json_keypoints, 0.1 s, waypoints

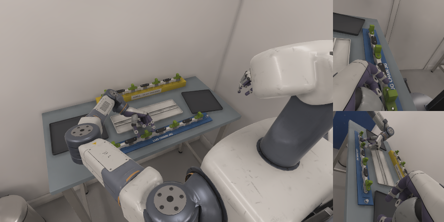R 418 -410 201, 13 22 -97, 48 84 26, 15, tips 15 26 124, 15 67 125, 6 44 74, -10 40 66, -21 39 59. L 505 76 53, -76 -1 -65, -4 100 2, 40, tips 15 -9 124, 15 -84 125, 7 -44 73, -10 -41 64, -21 -39 59. Base. Camera -21 321 712, 62 -41 -67, -49 -87 8
{"right": {"points": [403.1, -437.1, 317.3, 410.1, -424.7, 196.9, 426.8, -395.7, 205.8], "thumb": [15.2, 25.9, 124.1], "index": [15.3, 67.4, 125.4], "middle": [6.5, 43.7, 74.4], "ring": [-9.8, 40.4, 66.2], "little": [-21.5, 39.4, 59.2]}, "left": {"points": [595.5, 77.6, 131.0, 503.5, 105.9, 53.3, 505.8, 45.8, 52.0], "thumb": [15.0, -8.9, 124.3], "index": [15.1, -84.5, 125.4], "middle": [6.6, -43.7, 73.4], "ring": [-10.0, -41.0, 64.0], "little": [-21.2, -38.9, 58.6]}, "base": [0.0, 0.0, 0.000]}

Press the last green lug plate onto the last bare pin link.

{"right": {"points": [403.4, -436.3, 317.0, 410.4, -423.7, 196.6, 427.0, -395.1, 205.5], "thumb": [15.1, 25.4, 124.1], "index": [15.2, 67.0, 125.4], "middle": [6.1, 42.9, 73.7], "ring": [-9.9, 40.8, 64.9], "little": [-21.3, 39.4, 58.9]}, "left": {"points": [595.7, 76.9, 132.7, 503.7, 106.1, 55.2, 505.6, 45.4, 53.9], "thumb": [14.9, -9.0, 124.3], "index": [15.0, -84.7, 125.3], "middle": [6.6, -43.7, 74.4], "ring": [-10.0, -39.8, 65.7], "little": [-21.2, -38.9, 59.5]}, "base": [0.0, 0.5, 0.000]}
